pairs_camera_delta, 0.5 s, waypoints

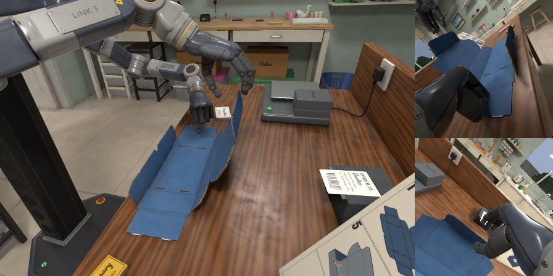R 52 -110 534, 27 82 51, 96 -19 -20, 44, tips 14 18 124, 21 77 125, 4 76 125, -13 77 121, -27 78 109. L -30 -29 852, 11 99 13, -14 -11 98, 0, tips 21 -44 80, 17 -49 125, 6 -44 74, -10 -40 66, -22 -39 59. Base. Camera 448, -4 -84 -54

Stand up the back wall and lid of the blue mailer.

R: position x=+16 y=+38 z=+22 rotation rx=+0.0 ry=-1.3 rz=+1.9 grip=-17 thumb thumb_x=+1 thumb_y=+8 thumb_z=+0 index index_x=+0 index_y=-10 index_z=+0 middle middle_x=+0 middle_y=-10 middle_z=+0 ring ring_x=+0 ring_y=-9 ring_z=+0 little little_x=+0 little_y=-7 little_z=+0 | L: position x=+0 y=+16 z=+9 rotation rx=+1.7 ry=+0.0 rz=+0.3 thumb thumb_x=+0 thumb_y=+0 thumb_z=+0 index index_x=+0 index_y=+1 index_z=+0 middle middle_x=+0 middle_y=+0 middle_z=+0 ring ring_x=+0 ring_y=+0 ring_z=+0 little little_x=+0 little_y=+0 little_z=+1 | base forward=+0 left=+0 turn_left=+0.0
